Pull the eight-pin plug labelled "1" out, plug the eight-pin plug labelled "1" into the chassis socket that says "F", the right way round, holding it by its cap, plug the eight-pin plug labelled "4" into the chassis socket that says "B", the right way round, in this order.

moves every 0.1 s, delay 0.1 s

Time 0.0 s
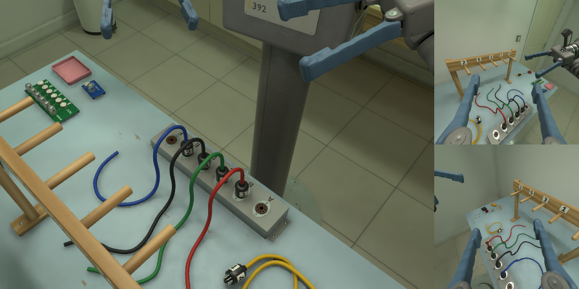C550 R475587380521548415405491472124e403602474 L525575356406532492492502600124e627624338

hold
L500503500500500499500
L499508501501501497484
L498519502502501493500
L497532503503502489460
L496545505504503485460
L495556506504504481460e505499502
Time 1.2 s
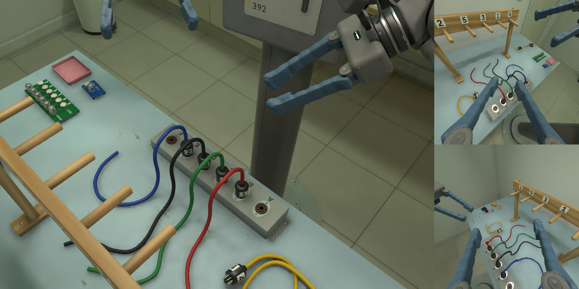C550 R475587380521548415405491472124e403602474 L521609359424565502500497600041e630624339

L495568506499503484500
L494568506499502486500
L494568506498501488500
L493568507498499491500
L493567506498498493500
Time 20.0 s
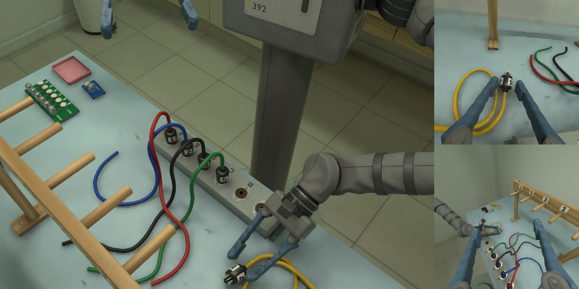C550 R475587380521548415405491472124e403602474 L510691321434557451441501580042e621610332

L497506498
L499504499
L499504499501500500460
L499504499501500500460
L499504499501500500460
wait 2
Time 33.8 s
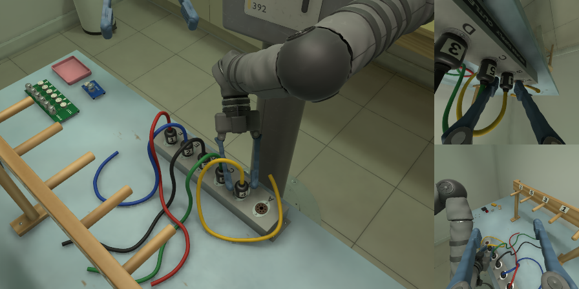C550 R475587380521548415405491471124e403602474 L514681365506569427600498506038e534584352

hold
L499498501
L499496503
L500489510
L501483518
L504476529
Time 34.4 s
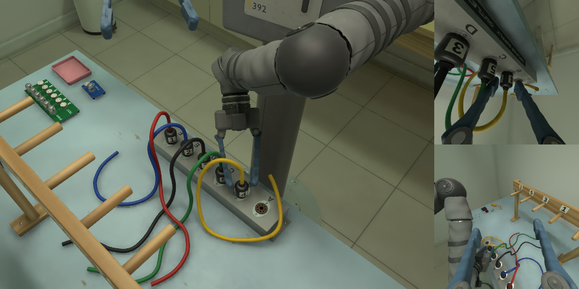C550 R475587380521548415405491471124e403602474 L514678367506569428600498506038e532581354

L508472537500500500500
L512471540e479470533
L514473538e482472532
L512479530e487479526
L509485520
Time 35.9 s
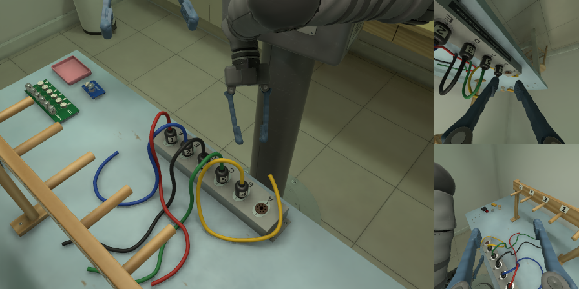C550 R475587380521548415405491471124e403602474 L519665385506569428600498506038e524567369

hold
hold
hold
hold
hold
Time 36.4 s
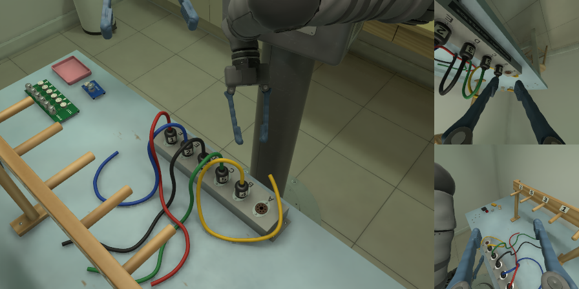C550 R475587380521548415405491471124e403602474 L519665385506569428600498506038e524567369

done
